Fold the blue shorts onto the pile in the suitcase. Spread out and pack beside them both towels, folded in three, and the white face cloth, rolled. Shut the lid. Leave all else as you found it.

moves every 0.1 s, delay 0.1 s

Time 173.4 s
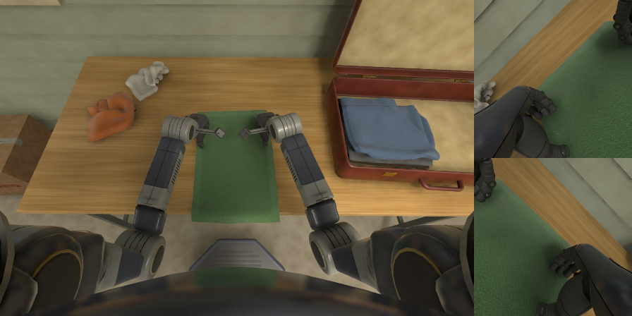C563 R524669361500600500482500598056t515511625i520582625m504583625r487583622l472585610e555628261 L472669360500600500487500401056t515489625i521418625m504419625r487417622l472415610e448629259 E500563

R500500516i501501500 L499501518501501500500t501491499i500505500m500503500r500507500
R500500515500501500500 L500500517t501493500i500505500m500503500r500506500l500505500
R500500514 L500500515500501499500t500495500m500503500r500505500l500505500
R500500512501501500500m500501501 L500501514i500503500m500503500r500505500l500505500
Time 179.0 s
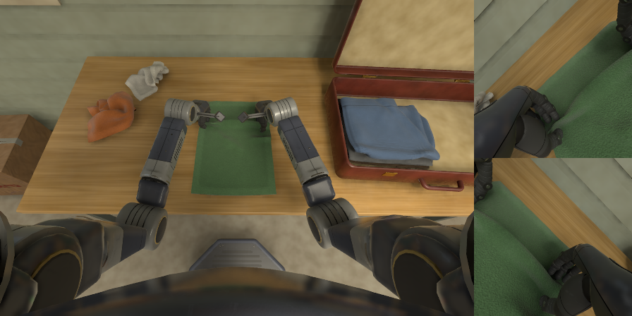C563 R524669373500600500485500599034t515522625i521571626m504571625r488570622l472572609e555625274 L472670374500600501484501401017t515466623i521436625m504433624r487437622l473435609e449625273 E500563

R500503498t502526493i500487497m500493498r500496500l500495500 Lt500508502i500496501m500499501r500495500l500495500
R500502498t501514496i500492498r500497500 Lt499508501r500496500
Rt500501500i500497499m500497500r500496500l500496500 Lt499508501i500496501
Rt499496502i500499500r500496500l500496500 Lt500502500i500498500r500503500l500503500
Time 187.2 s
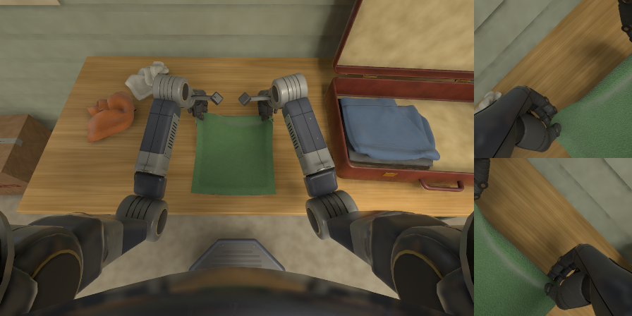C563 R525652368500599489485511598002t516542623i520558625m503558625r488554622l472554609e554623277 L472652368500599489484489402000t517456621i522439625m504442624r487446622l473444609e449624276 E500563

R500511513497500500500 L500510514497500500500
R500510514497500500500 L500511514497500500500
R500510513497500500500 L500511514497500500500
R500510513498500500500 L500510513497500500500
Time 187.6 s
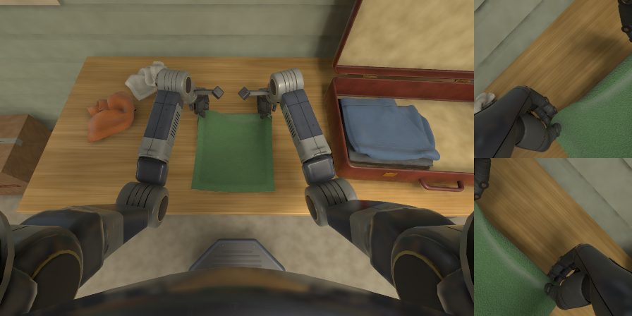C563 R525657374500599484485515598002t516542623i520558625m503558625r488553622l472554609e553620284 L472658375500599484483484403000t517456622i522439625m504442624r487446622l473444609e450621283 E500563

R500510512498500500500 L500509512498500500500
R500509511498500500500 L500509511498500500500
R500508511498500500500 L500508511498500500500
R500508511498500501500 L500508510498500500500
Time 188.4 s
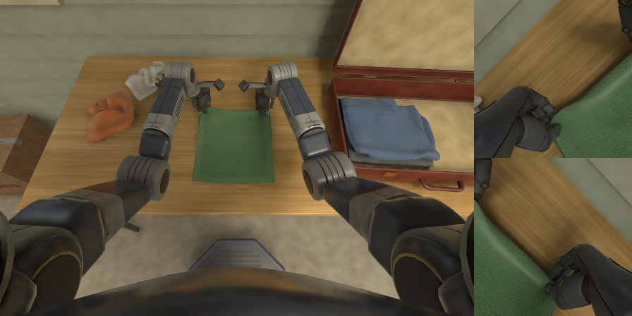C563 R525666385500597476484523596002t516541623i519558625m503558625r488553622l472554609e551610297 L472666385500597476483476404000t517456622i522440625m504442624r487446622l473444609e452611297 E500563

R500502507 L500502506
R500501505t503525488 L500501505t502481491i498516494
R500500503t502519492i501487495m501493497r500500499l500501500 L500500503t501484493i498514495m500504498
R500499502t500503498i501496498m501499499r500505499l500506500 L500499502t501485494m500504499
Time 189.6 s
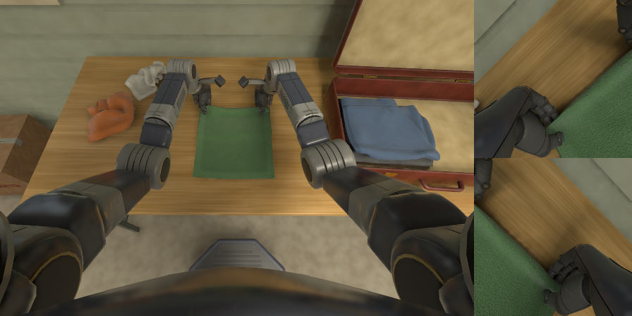C563 R525667388500597475484524596020t515529624i521564625m504564625r487565622l472567609e550606300 L472667389500597475483475405020t515471625i521437625m504436626r487436622l473434609e452607300 E500563

R500498500t500497500i500503500m500504500r500504500l500503500 L500498500t500503500i500496500m500496500r500496500l500496500
R500497501t500497500i500503500l500503500 L500497501501500500500t500503500
R500495503501500500500 L500495503i500498500l500497500
R500494504502500500500t500498500i500502500m500501500r500501500l500502500 L500494504501500500500t500502500i500498500m500498500r500498500
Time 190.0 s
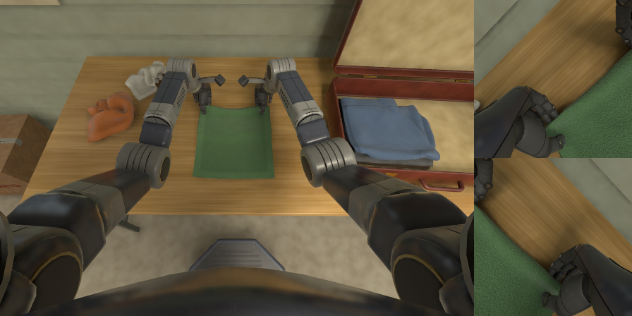C563 R525666389500597476484524596026t515527624i521567625m504568625r487568622l472570609e550606301 L472666389500597476483476404026t515474625i521433625m504432626r487432622l473430609e452607300 E500563

R500493505m500501500r500501500 L500492506502500500500m500499500
R500491506502500500500t500498500i500502500m500502500r500502500l500502500 L500491506502500500500t500502500i500498500m500498500r500498500l500498500
R500490505 L500491505502500500500
R501489503502500500500t500497500i500502500m500503500r500503500l500502500 L500490503502500500500t500503500i500498500m500498500r500498500l500497500
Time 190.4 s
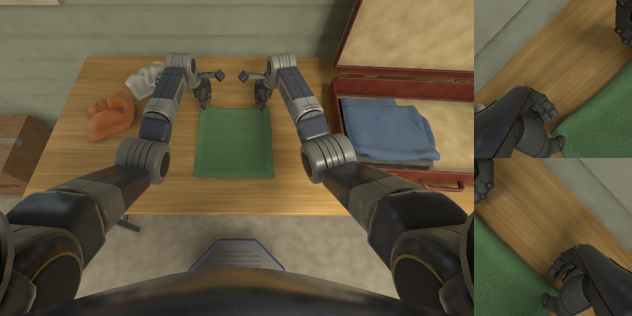C563 R525663392500598478484522596030t515525624i521570625m504569625r487570622l472572609e549604302 L472663392500597478483478404030t515476625i521431625m504431626r487430622l473428609e452605302 E500563

R501487502503500500500m500502500r500502500 L500487502503500500500i500498500m500498500
R500486501503500500500t500497500i500503500m500503500r500503500l500503500 L500485501503500500500t500503500i500497500m500497500r500497500l500497500
R500485500503500500500 L500485500503500500500
R500485500503500500500t501497500i500503500m500503500r500503500l500503500 L499485500503500500500t500503500i500497500m500497500r500497500l499497500
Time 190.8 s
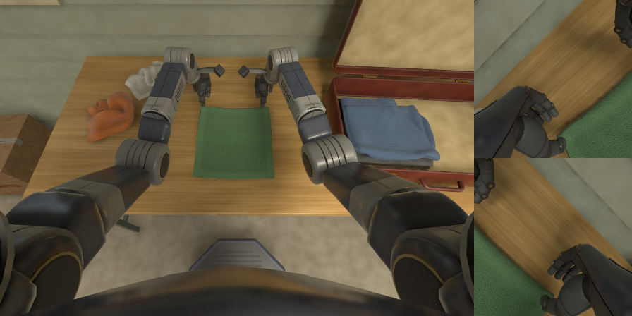C563 R525658394500598482484518597036t514522624i521572625m504572625r487573622l472575609e550604302 L472658394500598482483482403036t515478625i521428625m504428626r487427622l473425609e452606302 E500563

R500486499503500500500 L499486499503500500500
R500487499503500500500t500496500i500503500m500503500r500503500l500503500 L500487498502500500500t500503500i500497500m500497500r500497500l500497500
R500489497502500500500 L501489496502500500500
R501490494502500500500t500497500i500503500m500503500r500503500l500503500 L500490495502500500500t501503500i500497500m500497500r500497500l500498500
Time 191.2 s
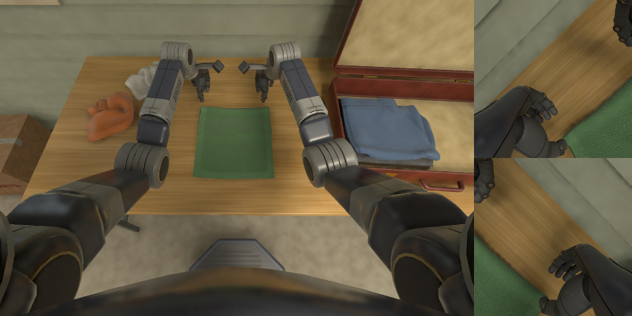C563 R525652394500599486484513598042t515518624i521575625m504576626r487576622l472578610e551606301 L472652394500599486483486402042t514481624i521425625m504424626r487424622l473422609e452607300 E500563

R501491492502500500500 L500491492502500500500
R500491490502500500500t500497501i500503500m500502500r500503500l500503500 L500491490502500500500t500503500i500497500m500497500r500497500l500497500
R500491487502500500500i500502500 L500491487502500500500l500498500
R500491485502500500500t500497500i500503500m500503500r500502500l500503500 L500491485502500500500t500503500i500497500m500498500r500497500l500497500
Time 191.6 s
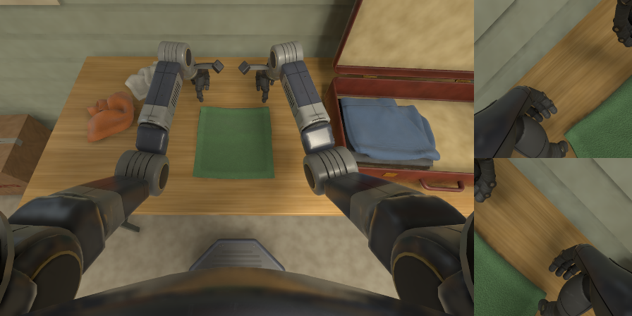C563 R525648391500599490484510598048t515515625i521579625m504578626r487579622l472581610e552609298 L472649391500599489483489402048t515484625i521422625m504421626r487421622l473419609e451610297 E500563

R500492483502500500500 L500491483502500500500
R500492481502500500500t500497500i500503500m500503500r500503500l501503500 L499492481502500500500t500503500i500497500m500497500r500497500l500497500
R501492478502500500500t500498500 L499493478502500500500
R501493476502500500500t500497500i500503500m500503500r500503500l500502500 L500493476502500500500t500503500i500497500m500497500r500497500l500497500
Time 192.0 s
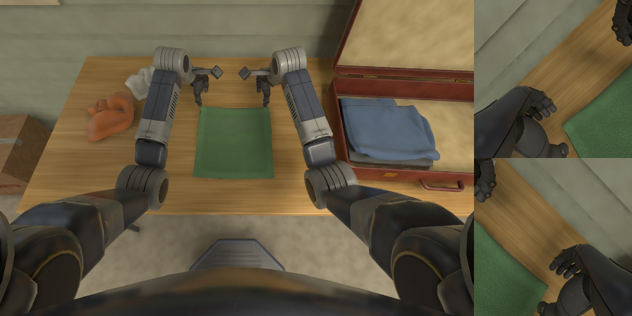C563 R525645383500600493485507599055t515512625i521582625m504582626r487582622l472585610e553615291 L472645384500600493483493402054t515487625i521418625m504419626r487418622l473416609e450615291 E500563

R500494475502500500500 L500494474502500500500
R500495473502500500500t500497500i500503500m500503500r500503500l500503500 L500495473502500500500t500503500i500497500m500497500r500497500l500498500
R500495471l500502500 L500495472502500500500
R500496469501500500500t500497500i500503500m500503500r500503500l500502499 L500496470502500500500t500503500i500497500m500497500r500497500
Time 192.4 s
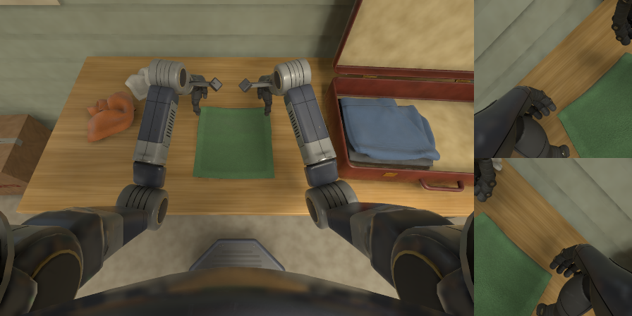C563 R525642371500600497485503599061t515509624i521585625m504585626r487585622l472588610e554622280 L472642371500600497484497401061t515491625i521415625m504415626r487414622l473412609e449623279 E500563

R500497468502500500500 L500497468502500500500l500499500
R501498469502500500500i500501500 L500498468t500502500i500499500
R500499480 L500498480500500501500l500499500
R500499493l501499501 L500499493
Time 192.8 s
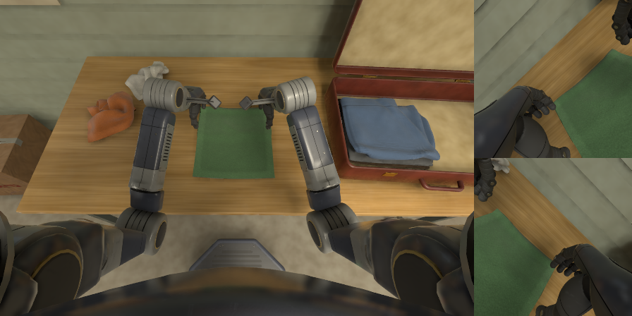C563 R525641360500600500485500599065t515507624i521587625m504587626r487587622l472589609e554626271 L472641360500600499484499401064t515493625i521413625m504413626r487413622l472411609e449626270 E500563

R500500500 L501500500500500500500
Rl501500500
Rl500501500
R500499498t500499500r500501500 L500499498t500501500i500499500m500499500l500499500
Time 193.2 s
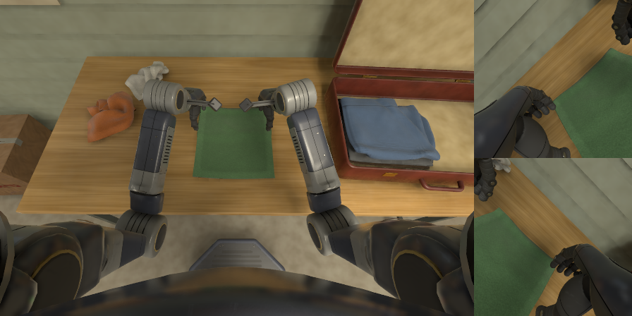C563 R525641359500600499485501599065t515507624i521587625m504587626r487587622l473587610e555626270 L472642360500600499484499401065t515493625i521413625m504413626r487413622l472411609e449627269 E500563

R500503497 L501503497500501500500
R499508497500499500500i500501500m500501500r500501500l499503499 L503507497t500501500m500499500r500499500l500499500
R499511497500498500500t500499500 L504511497500502500500i500499500
R499513497500497500500t500498500i500502500m500502500r500502500l500503499 L504513496500503500500t500502500i500498500m500498500r500498500l500499500
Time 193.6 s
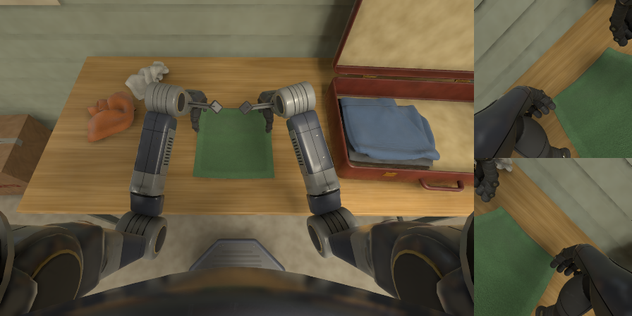C563 R524644359500600499484501599066t515506624i521587625m504587626r487588622l473589609e555626269 L473644359500600499483499402066t515494625i521412625m504412626r487412622l472410609e449627268 E500563

R499515497501497500500i500502500 L504515496
R499517496501497500500t500497500i500503500m500503500r500502500l500503499 L504517496500502500500t500503500i500498500m500498500r500497500l500498499
R499518496500497500500i500502500 L504518495500503500500
R499518496500497500500t500498500i500502500m500502500r500502500l500502499 L503518496501504500500t500502500i500498500m500498500r500498500l500498499
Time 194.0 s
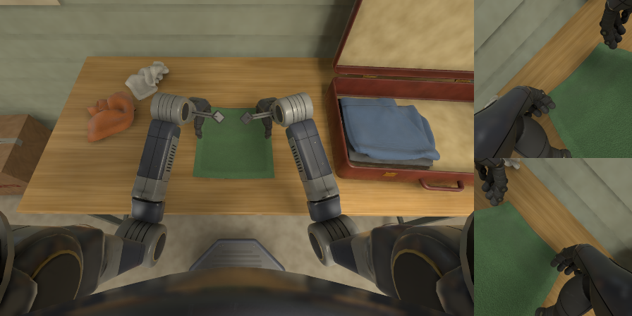C563 R524652358500600499478501598072t515503625i521590625m504590626r487590622l473592608e555628264 L475652357500600499478499402071t515496625i521410625m504410626r487409622l473408608e449628263 E500563

R499519497500497500500 L502519497500503500500l500499500
R500519498500497500500 L502519498500503500500l500499500
R500518499 L501519499
R500517499l499503499 L500518499
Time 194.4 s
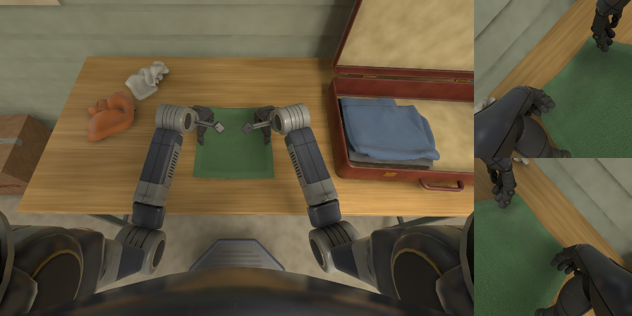C563 R524659357500600499475501597074t515503625i521591625m503591625r487592622l473591609e555628262 L476659357500600499474499404074t515497625i521409625m504409626r487408622l472407608e448629261 E500563

R500516499 L500516499
R500514499 L500514499
R500512499 L500511499
R500509499 L500509498
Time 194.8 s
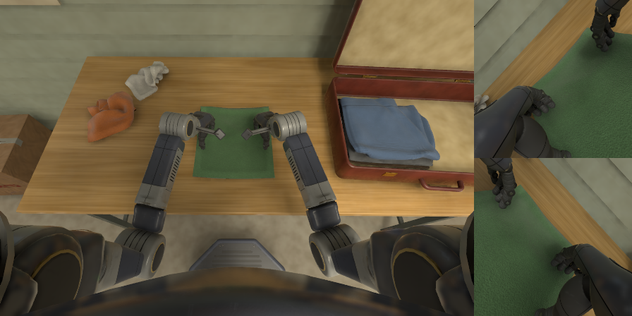C563 R524666357500600499475501597074t515502625i521591625m503591625r487592622l473593608e555629260 L476666357500600499474499404074t515498625i521409625m504409626r487408622l472407608e448629259 E500563

R500505499 L500505499
hold
Rm501501500 L500500499
hold
Lm501499500
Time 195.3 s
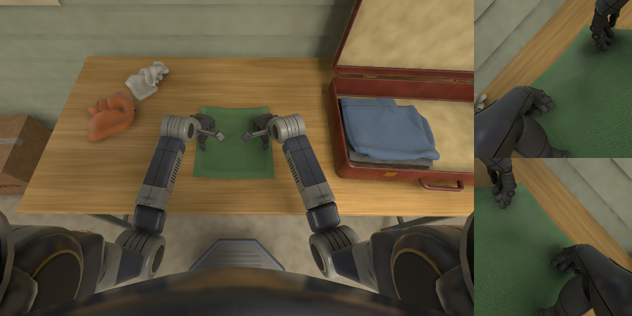C563 R524668357500600500475500597074t515502624i521591625m504592625r487592622l473593608e555629259 L476668357500600499474499404074t515498625i521409625m504408626r487408622l472407608e448629258 E500563

R500501499 L500501499
R500502499 L500502499
Ri500501500 L500503499
R500502499 Li499500500
L500503499
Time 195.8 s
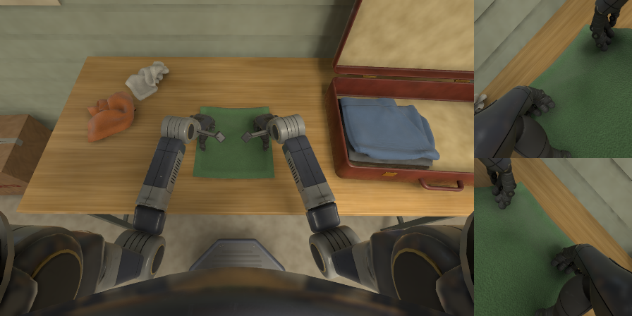C563 R524668357500600500475500597074t515502624i521592626m504592625r487592622l473593608e555629259 L476669357500600500474500404074t515498625i521409625m504408625r487408622l472407608e448629259 E500563

R500503499
L500503499
L500504499
hold
R500503499 Li500499500
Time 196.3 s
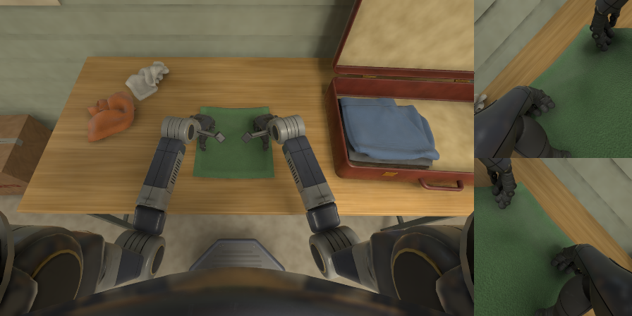C563 R524669358500600500475500597074t515502624i521592626m504592625r487592622l473593608e555629260 L476669358500600500474500404074t515498625i521409625m504409625r487408622l472407608e448629259 E500563

Lm500499500r501499500
Rt500502500i500498500m500497500r500498500l500498501 Lt500498500i500502500m500502500r501502500l500502501
R500503499t501509500i500496500r500495500l500496501 L500504499t501492500i500505500m500503500r500506500l500505502
Rt501519500i500490500m500494500r500495500l500496501 Lt501481499i500510500m500506500l500505501
Rt501524498i499487500m500492500r500495500l500496500 Lt501475498i500514500m500508500r500505500l500505501
Ri499487500m500491500r500494500l500495500 Li500514500m500509500r500507500l500506500
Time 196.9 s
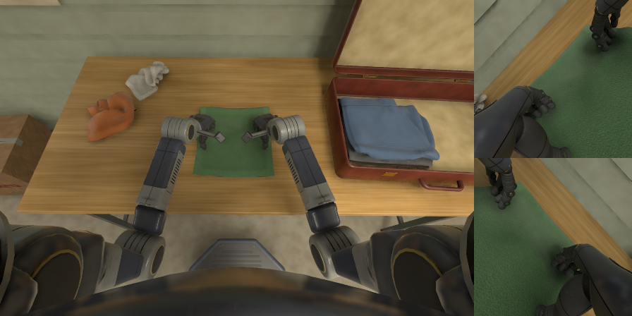C563 R523669358500600501475499597063t515511625i521589625m504590625r487588622l473589609e555629259 L476669358500600501474501404063t515489625i521412625m504411625r487413622l473411609e448629258 E500563

R501504497t500508498i500489499m500491500r500490500l500491500 Lt500492499i500512499m500510500r500510500l500509500
Rt500501500m500492500r500490500l499493500 Lt500500499m500508500r500510500l499507500
Rt500495501i500496500m500497500r500495500l500496500 Lt500505501i499504500m500503501r500504500l500503500
Rt499488501i499502500m500502500r500503500l500503500 Lt499512502i499498501m500498501r500497500l500496500
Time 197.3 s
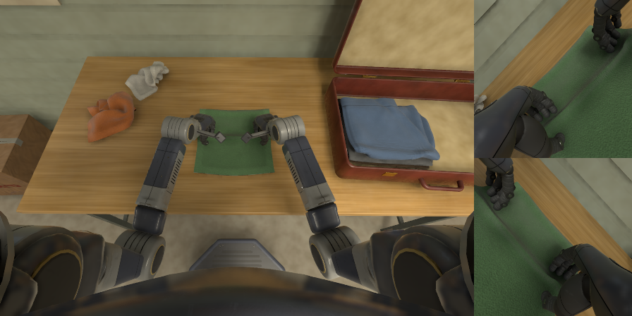C563 R523669358499600501474499597036t516528623i522578625m504579625r487578622l472580609e555629259 L476669358500600501474501404035t516472623i522423625m504422624r487423622l473421609e448629258 E500563

Rt499485501i499505500m500505500r500507500l500506500 Lt499515502i499494501m500495501r500493500l500493500
Rt500488501i499505500m500505501r500507500l500506500 Lt500512501m500495501r500493500
Ri499505500m500504501 Lt500507500i499494500m500495501r500494500
Rt500497500m500503501r501503500 Lm500495501r500497500
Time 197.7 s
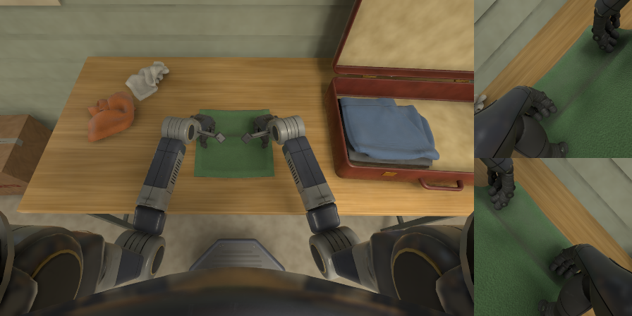C563 R523669358500600500474499597053t515513624i521581625m504581624r487582622l472585609e555629260 L476669358500600500473501404052t515487625i521420626m504419625r487418622l472415609e448629259 E500563

Ri500504501m500503501 L499503500i499495499r500499500
Rt500501500i500501501m500502501r500497500l500496500 Lt500498500i500499500m500499501r500504500l500503500
Rt500507499i500497500m500499500r500493500l500493500 L499504500t500492499i500504500m500502500r500508500l500507500
Rt501514499i500493499m500497500 Lt501484498i500509500m500504500
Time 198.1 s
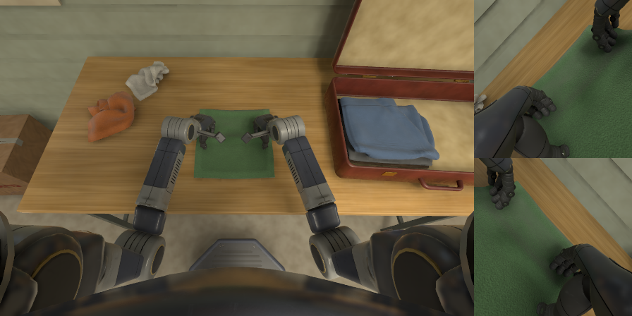C563 R523669358500600500475499597057t515511624i521583626m504582625r488584622l472585609e555629260 L476669358500600500473500404057t515489625i521417625m504417625r487416622l472415610e448629259 E500563

Rt501520497i499489499m500495500 Lt501479496i499512499m500506499
Rt501519497i499488499m500494500r500496500l500497500 Lt501483497i499512499m500506500r500504500l500503500
Rt501513497i499488499m500493500r500494500l500495500 Lt499510502i500501500m500501501r500499500l500499500
Rt500505499m500494500r500493500l500494500 Lt499513503i500500501m500502501r500501500l500501500
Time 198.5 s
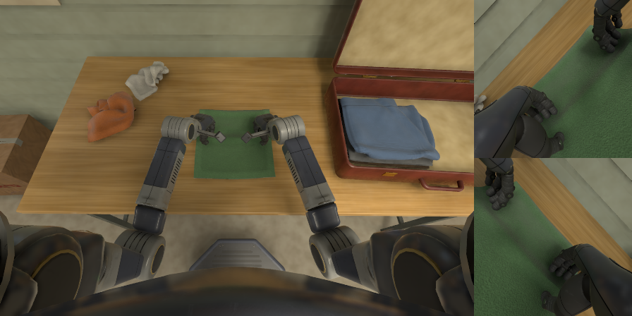C563 R523669358499600501474499597028t516533621i521574625m504577624r488576622l472578609e555629259 L476669358500600500473501404027t516467621i521426625m504424624r487424622l472422609e448629258 E500563

Rt499484503i500501501m500499501r500499500l500501500
R500500500500500500500i500504501r500502500 L500500500500500500500i500501500m499503500
Ri500504501r499503500 L500500500m499503500
Ri500504501m499501501 Lm499503500
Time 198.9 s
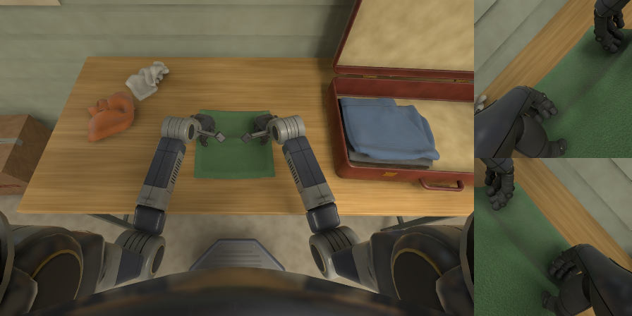C563 R523669358499600501474499597034t516524624i521572625m504574625r488574622l472576609e555629259 L476669358500600501473501404041t515481624i521425626m504424625r487424622l472422609e448629259 E500563

Rm499501501r500501500
Ri501504500
R501501499
R501501499499500500500m500501500 L500500499499500501500
R500499500495501498500 L500499500495500502500m500501500
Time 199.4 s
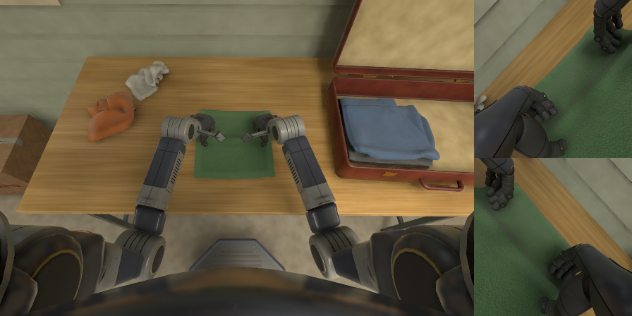C563 R523668358499600501474499597041t515519624i521575625m504574626r488575622l472577609e555629259 L476669358500600501473501404040t515481624i521426625m504426625r487424622l472422609e448629258 E500563

R500498500492501497500t500497500i500505500m500504500r500503500l500502500 L500498501491500502500t500503500i500497500m501498500r500498500l500498500
R500498500491500498500m500504500 L500498500491500502500m501497500
R500498498493500498500t500495500i500508500m500507500r500505500l500505500 L500498498493500502500t500504500i500494500m500495500r500496500l500496500
R501499496497500499500t500495500i500508500m499508500r500505500l501505500 L499499495497500501500t500505500i500492500m500492501r500494500l500495500
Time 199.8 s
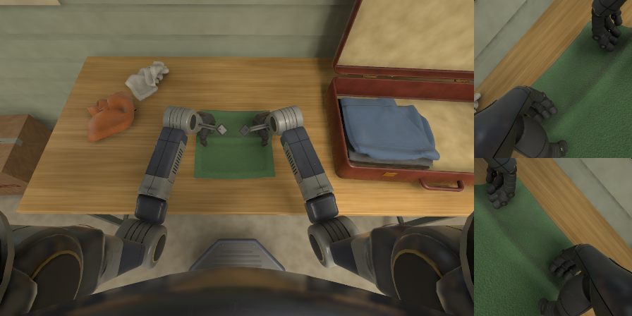C563 R523667357502599490475510596047t515516624i521579625m504578625r488578622l472579609e555628264 L476668357497599490473489404045t515483624i521424625m504424625r487423622l472421609e449628264 E500563

R502500494501500500500t500495500i500508500m499508500r500505500 L499500494501500500500i500493500r500496500
R502501493503500501500t500493500i500510500m500510500r500506500l500506500 L498500493503499499500t500507500i500489500m500489500r500493500l500493500
R502501494504500501500i500508500m500508500 L498501493504499499500i500490500m500490500
R501502496505500502500 L499502496506500498500i500492500m500492500
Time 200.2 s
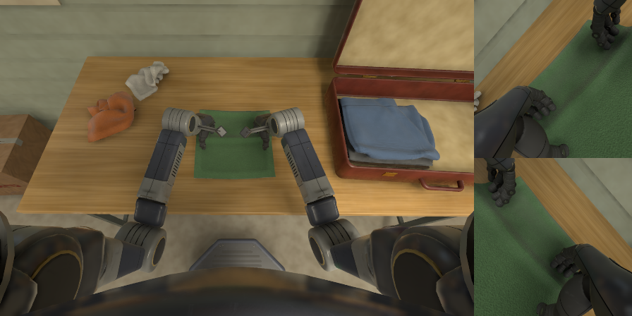C563 R524667355502600492475508596064t515509624i521589625m504588625r488585622l472587609e555628263 L475668355497600491474491404061t515490624i521413625m504414626r487415622l472412610e449628262 E500563

R501503498507500502500l500501500 L500503498507500498500m500496500
R501503498507500502500i500500499m500501500 L499503499507500498500i500499500
R501503498507500502500m500499500 L499503499507500498500i500501500m500499500
Ri500498500 Li500502500m500501500
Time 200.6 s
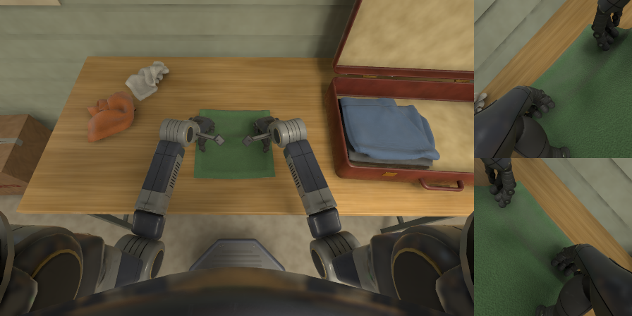C563 R524668355499600501475499597069t515507624i521591625m504591625r488586622l472589609e555629256 L475669355500600501474501404068t515492624i521409625m504409625r487413622l472411609e448629256 E500563

Ri499497501m500498501 Li500503500m500502500
Rt500505500i500496501m500499500r500497500l500497500 Lt501493500m500501500r500502500l500502500
Rt500510500i500494500m500498500 L500500499t501486499i500507500m500503500
Rt500511500i500494500m500498500 Lt501482499i500509501m500505500l500502500
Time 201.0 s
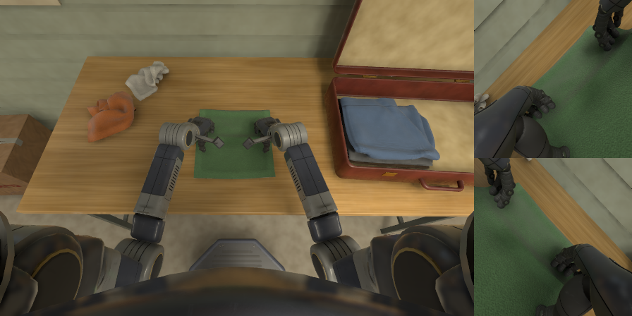C563 R524669355499600504475496597065t515509624i521589625m504589625r488585622l472587609e555629254 L475669355501600503474504404064t515489624i521411625m504410625r487414622l473413610e448630254 E500563

Ri500494500m500497500r500498500l500498500 Lt500489499i500508500m500506500r500504500l500503500
Rt500503500m500497500r500496500l500496500 Lt500496500i500506500m500506500r500506500l500505500
Rm500497500r500496500l500496500 Lt500501500m500505500r500507500l500506500
Rt500499500i500497500m500497500r500496500l500497500 Lt500502500m500504500r500506500l500505500
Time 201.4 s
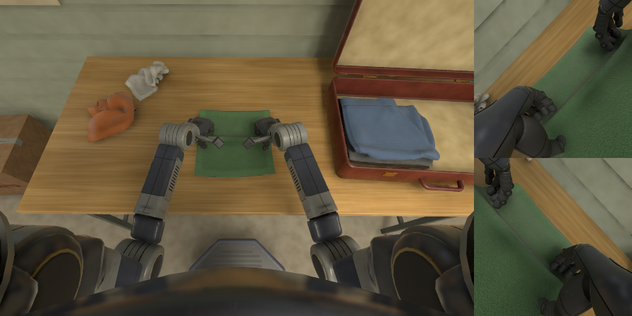C563 R524669355499600504475496597053t515517624i521584625m504586625r488581622l472583609e555629254 L475669355501600503474504404043t516476624i521419626m504417625r487419622l473418610e448630254 E500563

R500501499l500498500 L500501499l500504500
R500502499r500498500 L500503499t500502501r500503500
R500503499 Lt500502501
Rt500499500l500499500 Ll500501500
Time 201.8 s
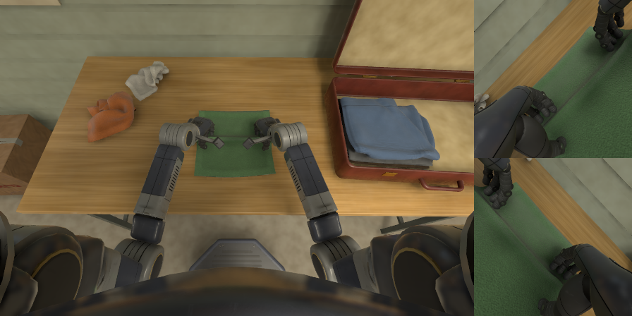C563 R524669355499600504475496597052t515517624i521582625m504585625r488578622l472580609e555630254 L475669355501600504474504404044t515478624i521420626m504419625r487424622l473423610e448630254 E500563

R500503498 L499504499m500502500r500502500
R500504498 Ll500501500
Ri500499500
Rr500499500 L499504498
Rt500498500r500500499l500501500 Lt500502500m500501500r500499500l500499500
R500504498500500500500i500498500m500497500r500501500l500502500 L499504498500500500500t500504500i500501500m500502500r500498500l500498500
Rt500497500m500496500r500503500l500503500 Lt500507500i500499500m499500500r500494500l500494500
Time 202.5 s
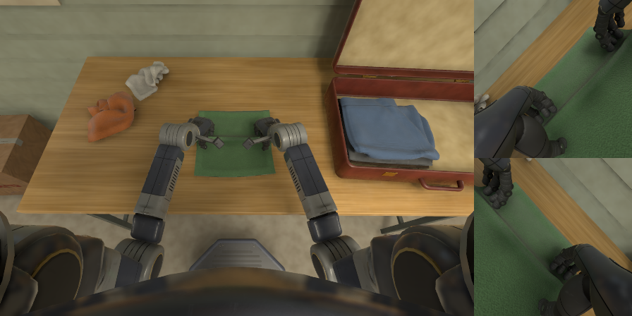C563 R524669355499600505475495597052t515516624i521582625m504584625r488578621l472580609e555630254 L475669355501600504474505404044t515479624i521420625m504420625r487425622l473423610e448630254 E500563

Rt500500501m500499500r500499500l501500500 Lt500505500i500502500m500503500r500497500l500497500
R501504498i500496500m500495500r500499500l500499500
R501504498500501500500t500502500i500495500r500497500l500497500 Lt499500500m500502500r500502499l499500500
Rt500503500i500495500r500497500l500496500 L499505498500500500500i500505500m500505500r500503500l499503500
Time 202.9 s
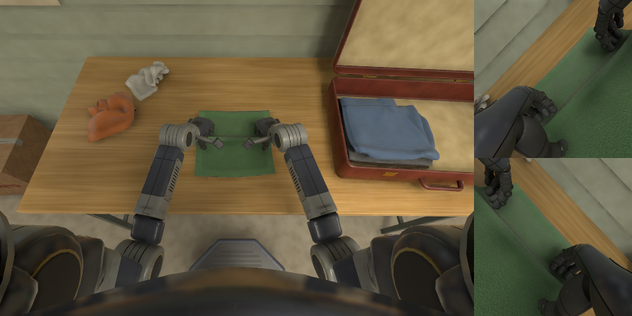C563 R524669355498600505475495597050t515516625i521581625m504582625r488578622l472581609e555630254 L475669355502600505474505404046t515482624i521421625m504420625r487422622l473419610e448630254 E500563

R500504498500500500500t500504500i500495500m500496500r500496500l500496500 Lt500498500r500504500
Ri500495500m500495500r500495500l500496500 Lt500496500i500505500r500504500l500503500
R501504498500500500500t500504500i500495500m500494500r500495500l500496500 Li500506500m500505500r500505500l500504500
Rt501505500i499495500r500495500l500495500 L499505498500500501500r500505500
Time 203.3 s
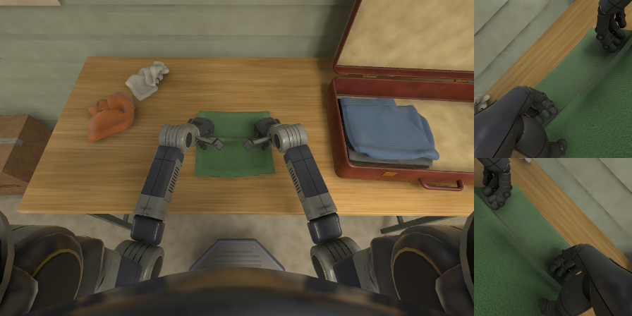C563 R524669355498600506475494597045t514518624i522577625m504577625r488573622l472576609e555630254 L475669355502600506473506404042t515481624i522424626m505423625r487426622l472423610e448630254 E500563

R501504499t501506500i499493500m500494500r500495500l500495500 Lt500497500i499506499m499506500r500505500l500504500
R501504499501500500500r500495500l500495500 L499504498500500500500t500496500i499506499r500505500l500504500
Rt500507500i500494500m500494500r500495500l500495500 Lt500495500i499506500m500506500r500505500l500504500
Rt500505500i500494500r500496500l500496500 L498505498500499500500t500490500m500505500r500505500l500505500
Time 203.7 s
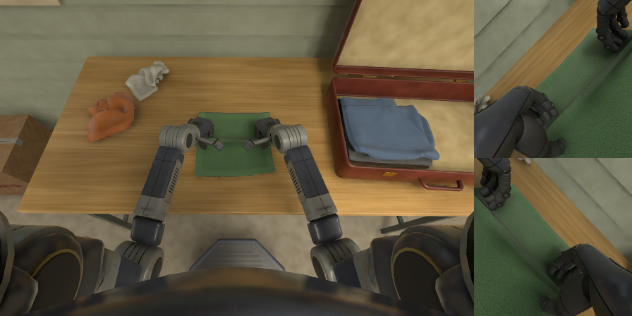C563 R524669355498600507474493596036t515521625i521572626m504572625r488567622l472569609e555630253 L476669355502600507473507404035t515479624i521429625m504428625r487433622l472428610e448630253 E500563

Rt500507500i500493500m500494500r500496500l500495500 Lt500494500i500506500m500507500r500505500l500505500
Ri500493499m500490500r500496500l500496500 Lt500490500i500507500r500505500l500506500
R501504499500501500500t500508500i499492499m500494500r500495500l500495500 Lt501500500i500507500m500507500r500505500l500506500
Ri499492500m500494500r500495500l500496500 L498505499500500500500i500508499m500502499r500505500l500506500
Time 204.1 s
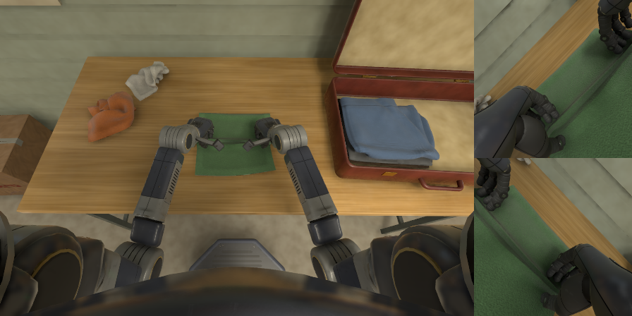C563 R523669355498600508475492596022t514527625i521565626m504565626r488561622l472563609e555630253 L476669355502600507474508404026t515474625i521434626m504432626r487439622l472436610e448630253 E500563

R502504498t501507500i500494500m500494500r500495500l500495500 Li500509499r500505500l500506500
R502504498500500500500t501508499i500492499r500495500l500494500 L498505498i500509499r500506499l500506500
Rt501508499i500490499r500494500l500494500 Lt501491498i499506498m500503499r500501499l500501500
Rt500508499m499498499r500494500l501494500 Lt501480495i499511496m500506499
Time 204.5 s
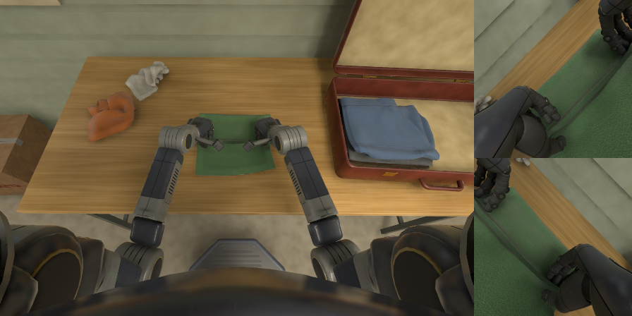C563 R523669355497600508475491596014t515532625i522561626m505562627r488556622l472557609e555630253 L476669356503600508473508404025t515476625i522438627m504433625r487444622l472442610e448630252 E500563

R502505498500501499500t500508499i499494499r500494499l501494500 Lt503470490i498516493m500509497
Rt500505499i499493498m500496499r500497499l500498500 L498504498t502475490i499516493m500508497
Rt501517494i499487495m500493497r500498499 Lt502479492i499515495m500507498r500501500l500502500
Rt503527489i498481493m500490497
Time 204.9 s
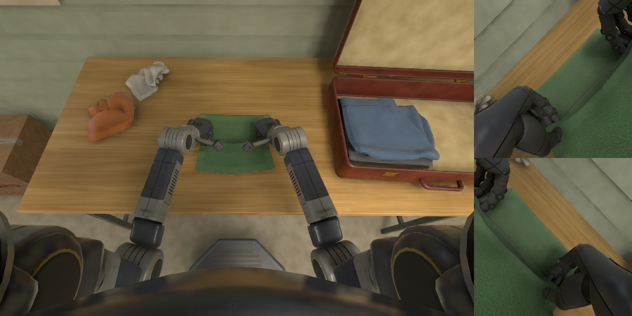C563 R524669355498600509475490596008t515535625i522557627m504560626r487551622l472552610e555630252 L476669355503600508473508404006t516462622i521442625m504439624r487443621l472441610e448630252 E500563

R502504498t503532485i498479491m500490496 L499504499i499516494m500506498r500502500l500503500
Lt502478491i499517494m500508498r500503500l500503500
R503504499l500499500 L499505499500500501500r500503500
Rr500498500 Lr500503500
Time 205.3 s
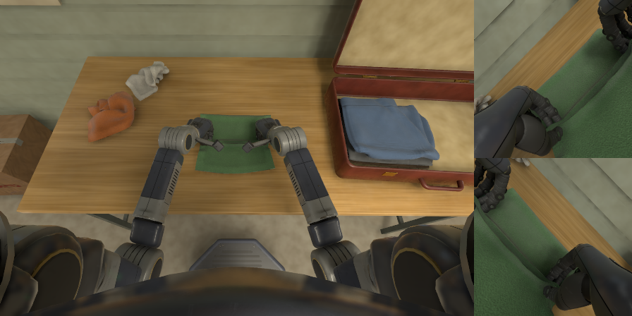C563 R523669355498600509475490596004t515538624i520556626m503558625r487551621l472552610e555630252 L476669355503600508474509404005t517462622i523443625m504441624r487445621l472444610e448630252 E500563

Ri500480492 Lt502476489i497518493m500508497r500503500l500502499
hold
Lr500502500
Ri502480492m501491496 Lt502475489r500502500l500501500
Rt505530486
